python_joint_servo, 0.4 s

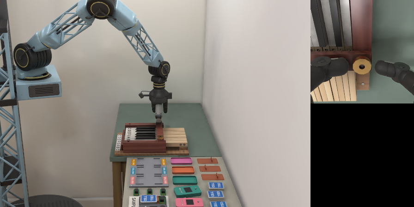R joints 51 53 43 111 -58 41 -40, 643 -191 82, 0 -1 -100, 36 93 0, 37, tips 0 -32 158, 30 124 157, 0 29 160, -30 122 159. Torso joints 581. Camera 5 -2009 833, 30 90 -32, 95 -32 0
arm.servo_j([0.891, 0.930, 0.753, 1.937, -1.012, 0.708, -0.698])
arm.gripper.move(0.037)
arm.move_thumb(0.000, -0.032, 0.158)
arm.move_index(0.030, 0.124, 0.157)
arm.move_middle(0.000, 0.029, 0.160)
arm.move_ring(-0.030, 0.122, 0.159)
torso.move(0.581)

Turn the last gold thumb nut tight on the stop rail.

arm.servo_j([0.915, 0.889, 0.787, 1.946, -0.969, 0.737, -0.729])
arm.gripper.move(0.038)
arm.move_thumb(0.000, -0.033, 0.158)
arm.move_middle(0.000, 0.030, 0.160)
arm.move_ring(-0.030, 0.125, 0.156)
